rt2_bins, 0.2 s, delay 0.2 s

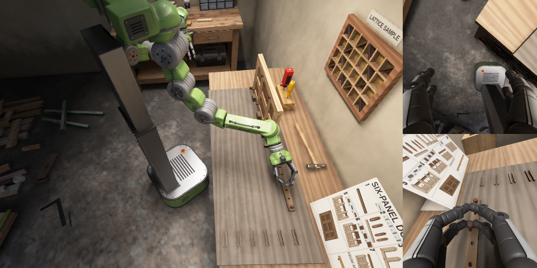R 276 -744 113, -21 -79 -58, -87 42 -25, 0, tips 18 -6 145, 18 5 146, -18 12 146, -18 -13 146. L 426 314 230, 0 0 -100, 0 -100 0, 126, tips 18 74 147, 18 -74 147, -18 -74 147, -18 74 147. Base. Camera -219 -873 989, 31 54 -78, 81 -58 -8

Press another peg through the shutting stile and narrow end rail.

0 139 162 144 147 93 94 255 128 128 128 128 128 128 128 128 128 128 128 128 128 128 128 128 128 128 0 128 128 128 128 128 128 128 128 128 128 128 128 128 128 128
